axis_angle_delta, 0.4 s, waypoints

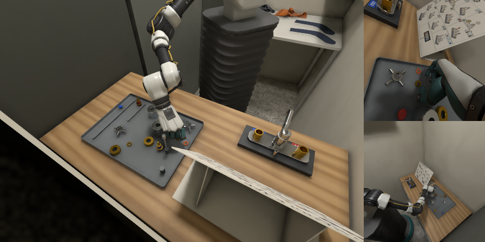R 422 -539 36, 1 0 -100, 98 18 0, 19, tips 17 23 106, 17 71 108, 6 43 74, -10 40 66, -21 39 59. Base. Camera 808 -639 589, -61 20 -76, 36 93 -4

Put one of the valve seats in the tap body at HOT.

position: 0.0 0.0 -3.5; rotation: 0.05 0.16 -0.99 4.6; gripper: 1.9; thumb: 0.0 0.0 0.0; index: 0.0 -0.1 0.0; middle: 0.0 0.0 0.0; little: 0.0 0.0 0.0
base: 0.0 0.0 0.0
